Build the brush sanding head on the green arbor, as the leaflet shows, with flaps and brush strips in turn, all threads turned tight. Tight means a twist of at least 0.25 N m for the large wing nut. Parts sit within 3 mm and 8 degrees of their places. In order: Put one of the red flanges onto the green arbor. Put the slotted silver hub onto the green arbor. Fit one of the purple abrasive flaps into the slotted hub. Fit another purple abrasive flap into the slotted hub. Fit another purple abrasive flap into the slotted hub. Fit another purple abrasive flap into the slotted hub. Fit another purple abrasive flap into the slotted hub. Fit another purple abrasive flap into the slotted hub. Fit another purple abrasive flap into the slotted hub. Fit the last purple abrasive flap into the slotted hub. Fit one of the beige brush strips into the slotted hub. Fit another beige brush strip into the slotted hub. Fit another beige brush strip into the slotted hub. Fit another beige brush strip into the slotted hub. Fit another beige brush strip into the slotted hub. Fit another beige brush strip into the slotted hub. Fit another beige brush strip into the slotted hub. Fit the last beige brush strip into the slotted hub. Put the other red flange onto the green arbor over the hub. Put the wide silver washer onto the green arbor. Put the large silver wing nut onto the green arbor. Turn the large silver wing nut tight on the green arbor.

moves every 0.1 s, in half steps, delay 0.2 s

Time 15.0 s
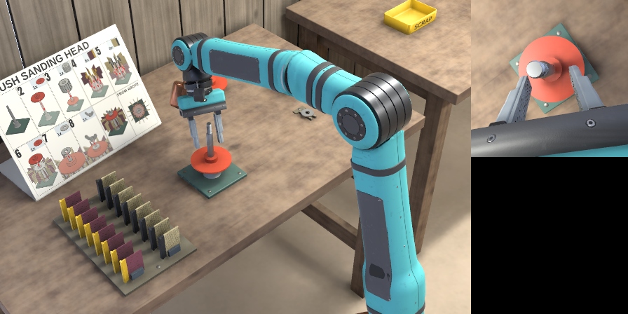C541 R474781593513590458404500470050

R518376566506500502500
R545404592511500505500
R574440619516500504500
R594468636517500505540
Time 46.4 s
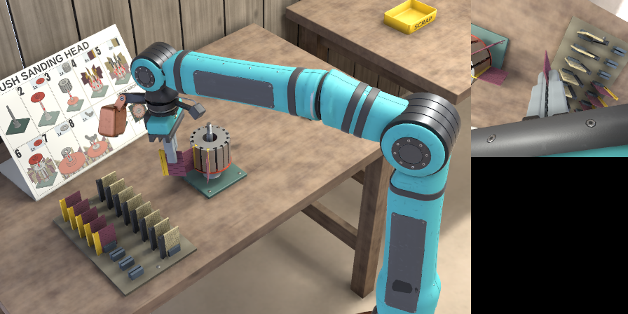C541 R458759552507599488470491405001

R617500604491570496500
R604506590494558498500
R575514565496536498500
R546518540499518497500
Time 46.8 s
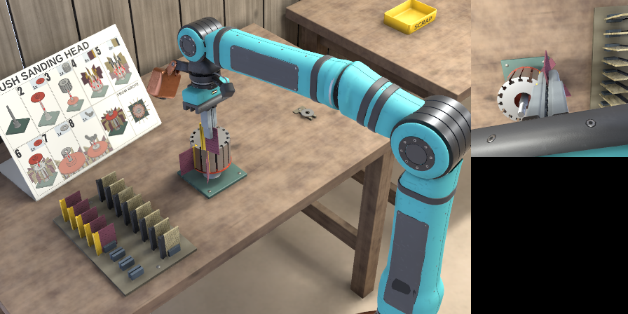C541 R478758570502598479432486428001

R523516518
hold
hold
hold
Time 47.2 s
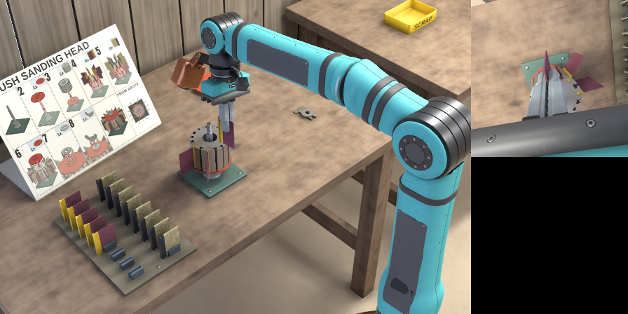C541 R486761577500597477423486437001

hold
R500510500
R500522500502502501500
R499522502504502500500
R501514503509500499500
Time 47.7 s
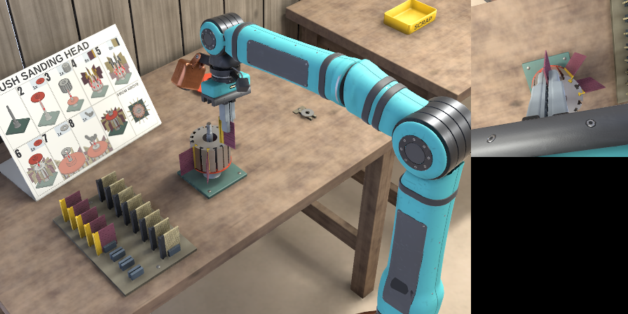C541 R486761577501597478424486437001

R502508496520500499500
R502510490530500501500
R502510490528500501500
R500508494
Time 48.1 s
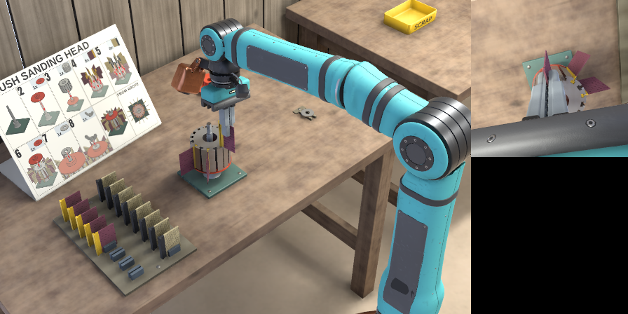C541 R486765578501598482423489437001

R501502498506500500500
hold
hold
R502518494508500501500
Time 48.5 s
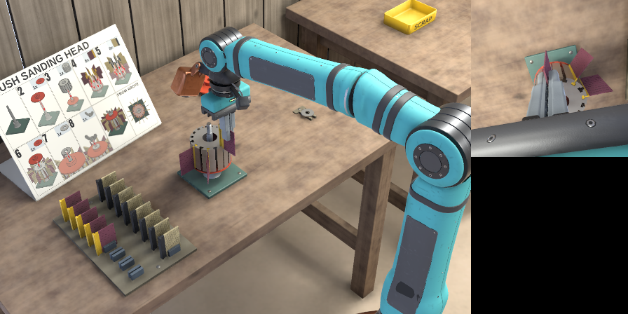C541 R486766576501600494423497436001

R503538493514500502500
R504564491514498502500
R502574494
R503568497
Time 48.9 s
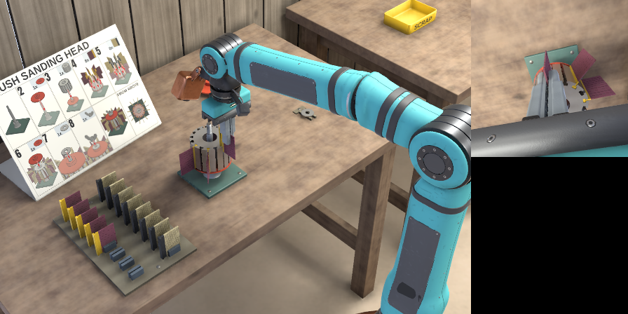C541 R486770576500600498423499436001

R503552499
R503530499
R501516498500500500513
hold
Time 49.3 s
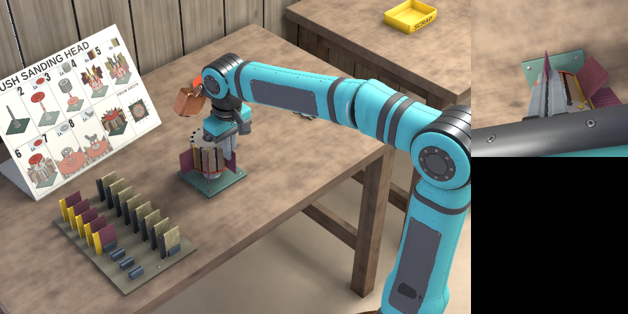C541 R486781576500600500424500435001

hold
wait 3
R503468499
R499440497499502502500
R486418488499512502500
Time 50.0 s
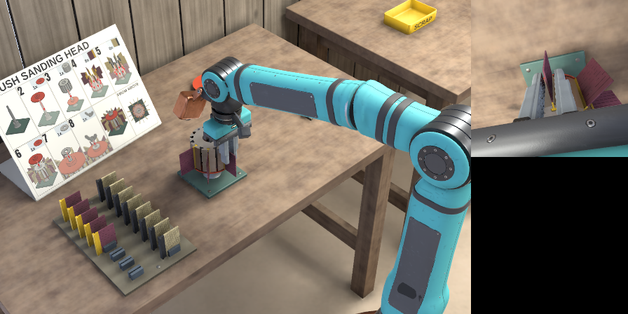C541 R486782575500600500424501435014

R464420472500526500500
R427438446500548500500
R395458424500568500500
R371480408500584500500
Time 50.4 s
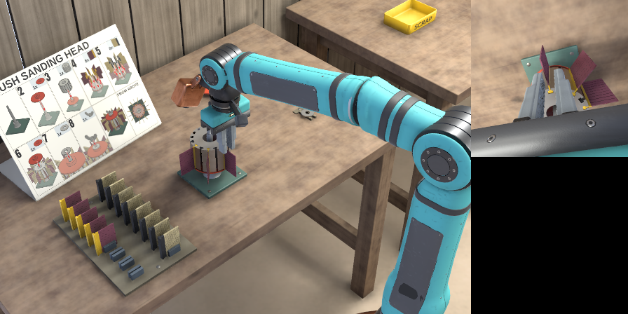C541 R484772574500600500420500440014

R363494403500588500504
R361506402500590500500
R362516400499590502500
R363524401499590502500
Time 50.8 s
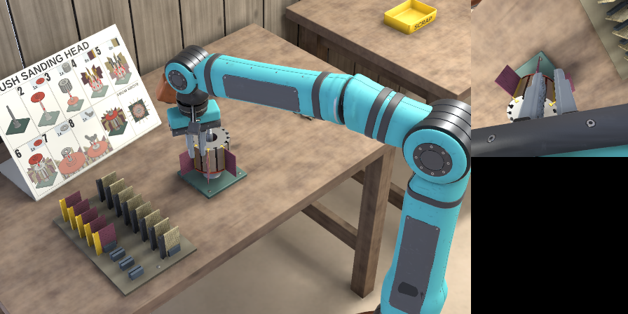C541 R465767561500600501402501478017

R363530401499588502500
R364538403499588502500
R367544407499586502500
R379552416497578501500
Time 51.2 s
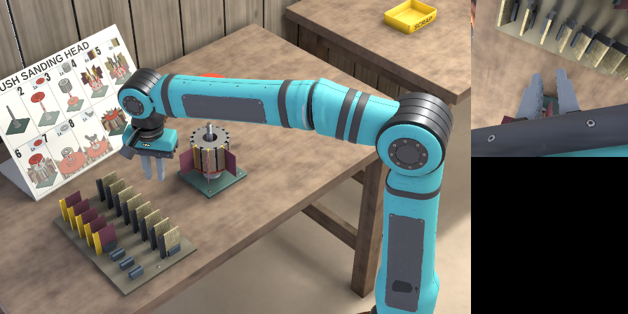C541 R442770545501600501404500529018

R396558427497566501500
R430556450497544501500
R460548471
R487530488
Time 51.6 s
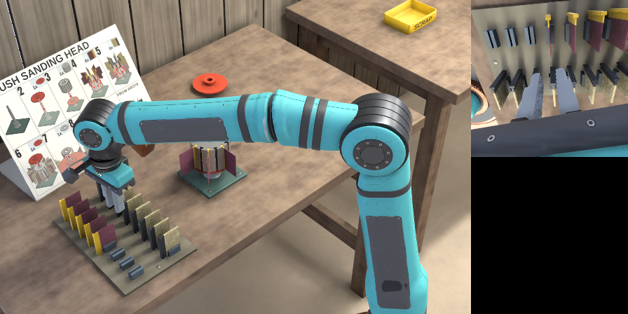C541 R421779530501600500428500569018

hold
hold
R502498501500500500500
hold
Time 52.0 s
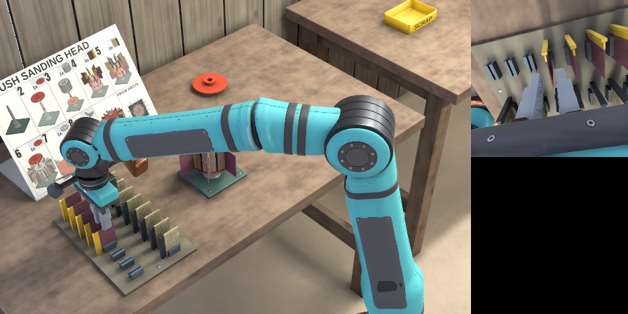C541 R416785526500600500435500576018

hold
R503524499
R504548500
R504558500500502500500
R502544501
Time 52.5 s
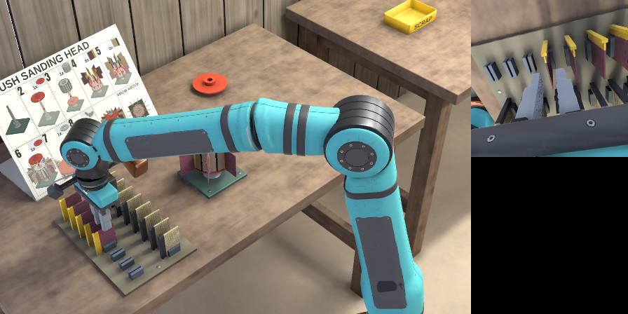C541 R416787527501600500435500576018

R502520501
R502506501502500501482
hold
hold
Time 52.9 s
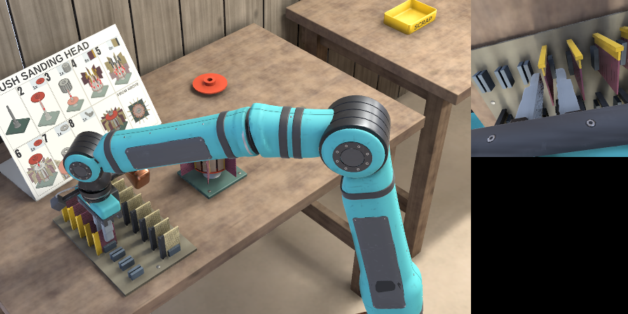C541 R416795527501600500436501577018

R503498499
R503492499
R503468499
R506436502500502500500
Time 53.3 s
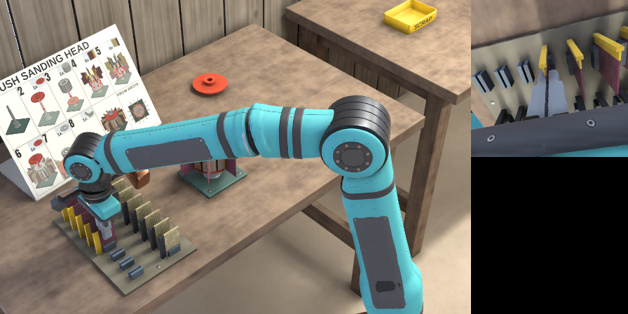C541 R416795527501600500436500576001

R520398515499510497500
R539376531500520496500
R569376554499530493500
R592392572499534491500
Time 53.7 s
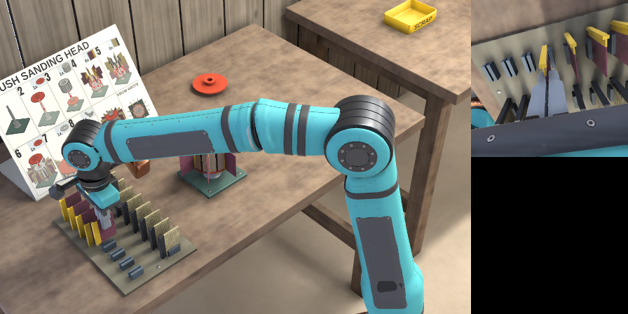C541 R417784528501600500438501578001

R611416589498536488500
R620434597498536488500
R627448602498538488500
R630458605498538488500
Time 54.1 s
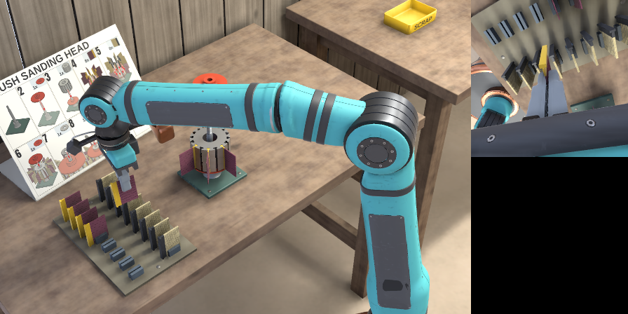C541 R432767540506600499454504589001

R632468606496538490500
R632476606496536490500
R632482606496536490500
R632488606496536490500
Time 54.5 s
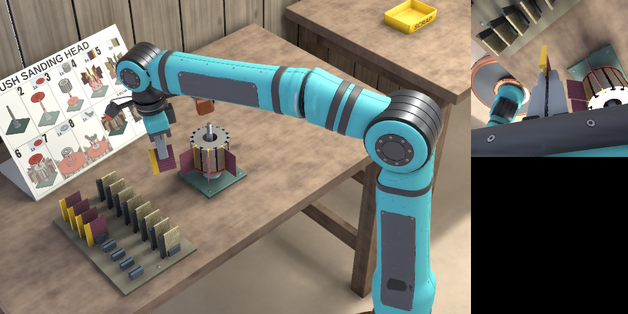C541 R452760557511599495475508596001

R632492606496536490500
R630498605496536490500
R618502596496530490500
R604508584497524492500
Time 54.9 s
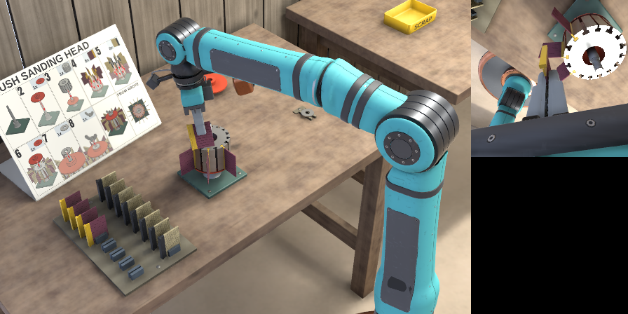C541 R474758574514598489495512599001

R573514558498514495500
R546518536
R522514515501502498500
hold
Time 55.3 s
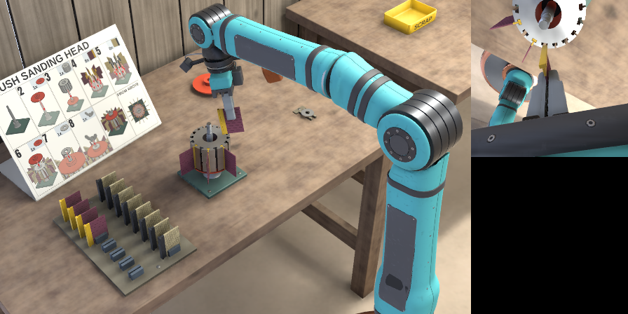C541 R490759588516597484509514599001

hold
hold
hold
R500510500
R499522502502498501500
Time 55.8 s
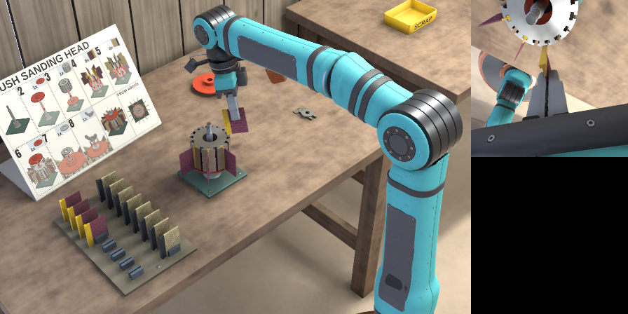C541 R491761589516597484510514599001

R498522504504498502500
R498514504507498505500
R503510497514500514500
R507512492521500522500
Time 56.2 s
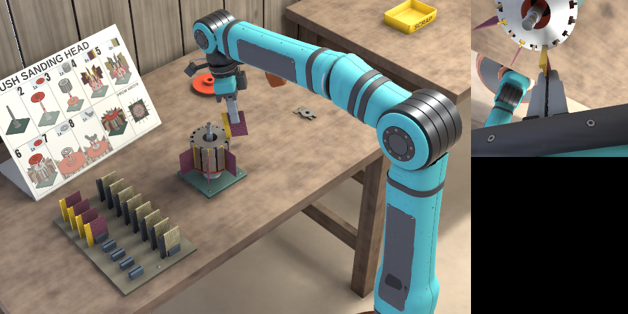C541 R491764589516598486509513599001

R507512492520500519500
R504510495513500512500
hold
hold
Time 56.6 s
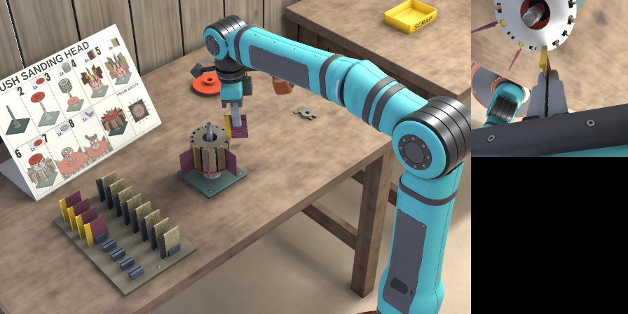C541 R492766589507600495508504600001

hold
R504518495506500507500
R506538492508500512500
R506564492508500512500
R505576493
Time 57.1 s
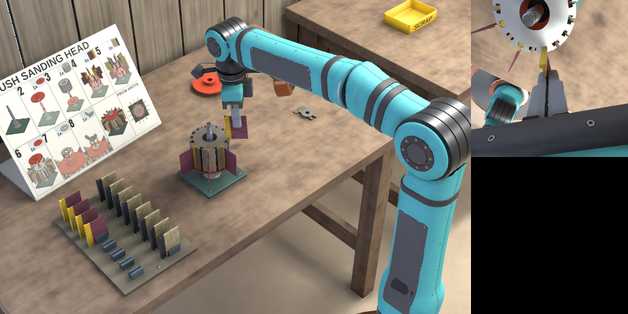C541 R492767589506600496508503600001

R503570497
R503552499
R501530498
R501514498500500500513
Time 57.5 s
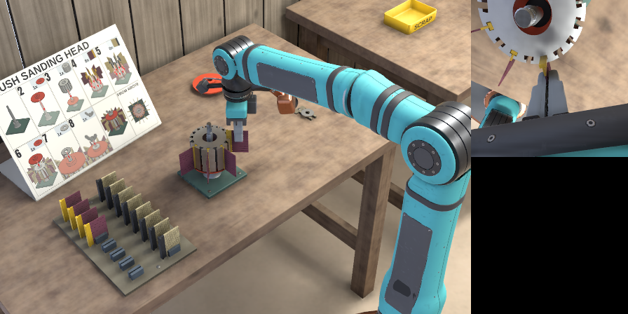C541 R493778588501600500508500600001

hold
hold
hold
hold
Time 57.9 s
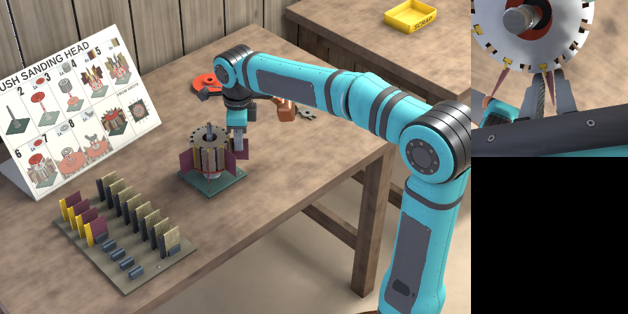C541 R493782588501600500508500600014

hold
R503470499
R499444497
R486422488502496501500
R465426475502490501500
R427444451500480500500
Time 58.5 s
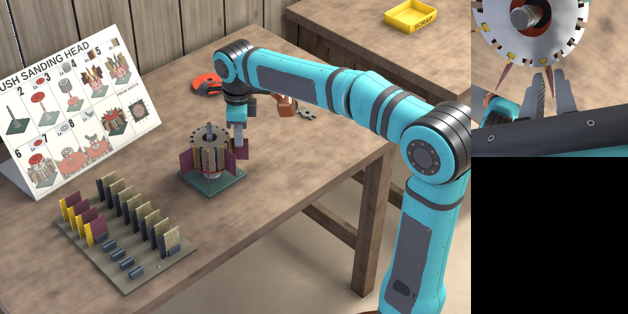C541 R493777588500600500508500600014

R395464429500470500500
R371486413500464500500
R363500407500460500504
R362512405499460502500
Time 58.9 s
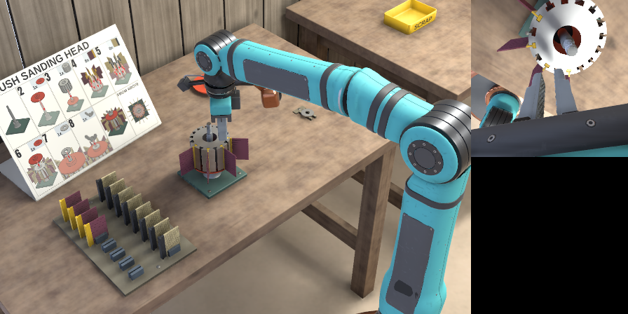C541 R480768580501600501496500600014

R359518406497460501500
R361522406497460501500
R361526406499460502500
R361530406499460502500
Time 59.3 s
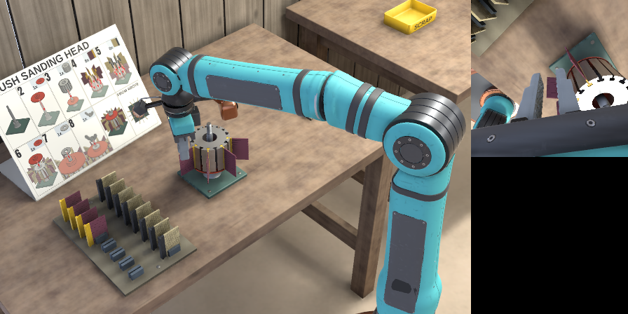C541 R457770564501600501473500596018

R363534407498460504500
R363536407499460502500
R366538411499462502500
R378536418499468502500
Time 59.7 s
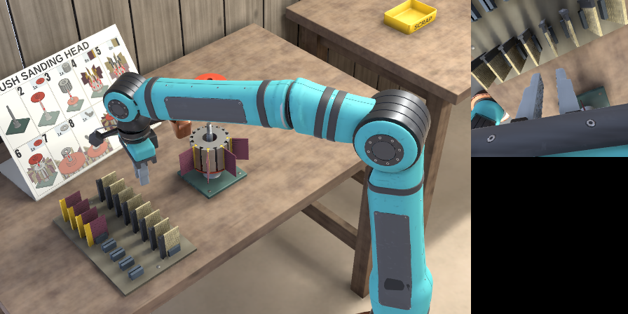C541 R434776549501600501452500588018

R395536429497474501500
R430534450
R458530470499492502500
R484518487
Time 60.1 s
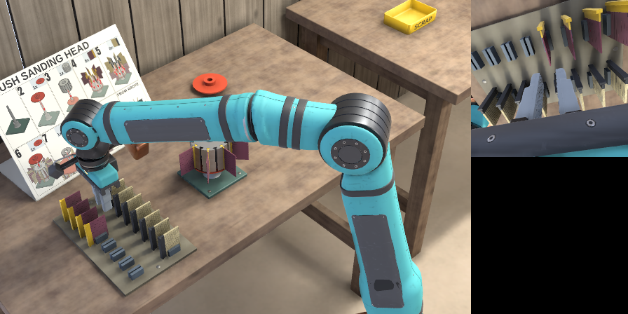C541 R414782536501600501437500577018

hold
R500500500499500502500
R502498501
hold
